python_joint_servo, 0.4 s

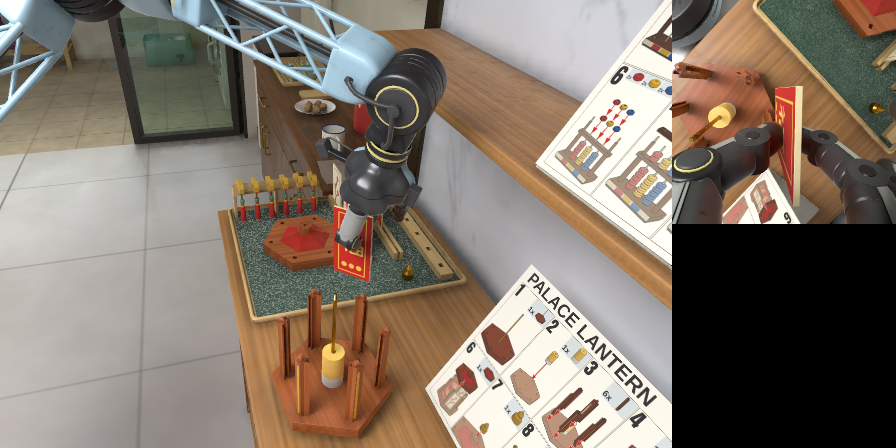R joints 4 47 -57 83 50 85 -82, 664 -381 1065, 5 27 -96, 96 24 12, 0, tips 0 -11 175, 30 94 176, 0 9 177, -30 98 176. Torso joints 477. Base. Camera 174 -806 1533, 59 57 -57, 71 -70 3
arm.servo_j([0.064, 0.816, -1.003, 1.453, 0.867, 1.490, -1.428])
arm.gripper.move(0.000)
arm.move_thumb(0.000, -0.011, 0.175)
arm.move_index(0.030, 0.094, 0.176)
arm.move_middle(0.000, 0.009, 0.177)
arm.move_ring(-0.030, 0.098, 0.176)
torso.move(0.477)
base.move(0.000, 0.000, 0.000)

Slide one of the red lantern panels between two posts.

arm.servo_j([0.035, 0.789, -0.970, 1.492, 0.740, 1.433, -1.770])
arm.move_thumb(0.000, 0.014, 0.161)
arm.move_middle(0.000, -0.029, 0.152)
arm.move_ring(-0.030, 0.098, 0.175)
